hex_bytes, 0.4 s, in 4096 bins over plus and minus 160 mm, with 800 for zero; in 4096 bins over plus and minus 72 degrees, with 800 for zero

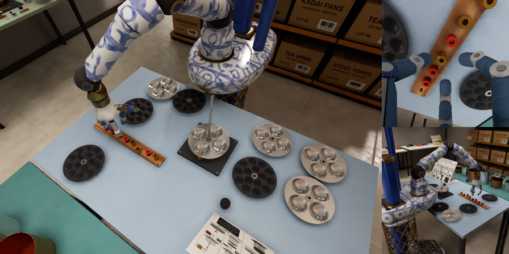R -312 642 460, 2 100 1, -55 1 -83, 43, tips 0 -30 147, 25 15 147, -25 15 147. Base. Camera 1515, -2 82 58, 100 3 0

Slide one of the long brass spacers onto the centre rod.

74482F92D7FA7EA819B23800800800800800800800800800800800800
